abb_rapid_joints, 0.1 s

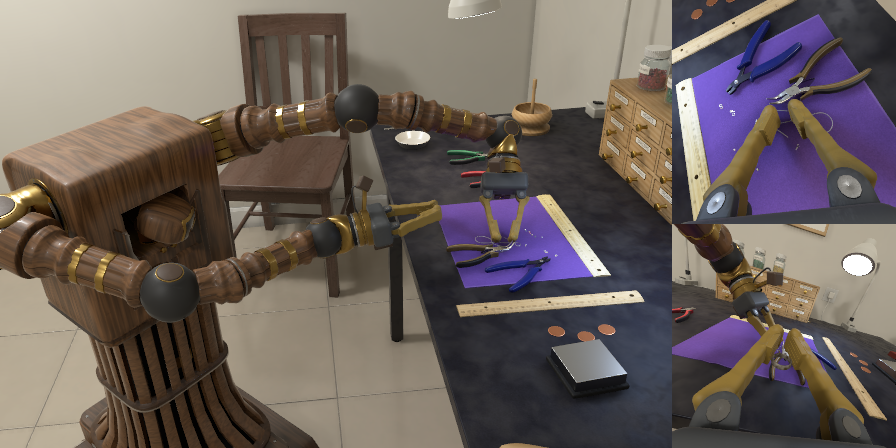R joints 78 -16 88 67 150 -35 -74, 525 329 844, 64 76 12, 76 -64 0, 4. L joints 111 20 -41 45 78 -85 68, 617 438 771, 39 -60 -70, -84 -55 0, 13. Torso joints 142. Camera 1104 -553 1434, -59 63 -50, 75 66 -6
T_ROB_R: MoveAbsJ [77.8,-16.0,88.3,67.0,150.4,-35.1,-74.3], vmax, fine, tool0;
T_ROB_R: g_MoveTo 4.4;
T_ROB_L: MoveAbsJ [111.1,20.1,-40.7,44.7,77.8,-85.3,68.2], vmax, fine, tool0;
T_ROB_L: g_MoveTo 13.0;
Set_torso [142.2];

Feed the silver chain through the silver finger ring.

T_ROB_R: MoveAbsJ [77.8,-16.1,88.3,66.9,150.4,-35.1,-74.3], vmax, fine, tool0;
T_ROB_R: g_MoveTo 2.4;
T_ROB_L: MoveAbsJ [110.9,20.1,-40.5,44.9,77.9,-85.1,67.8], vmax, fine, tool0;
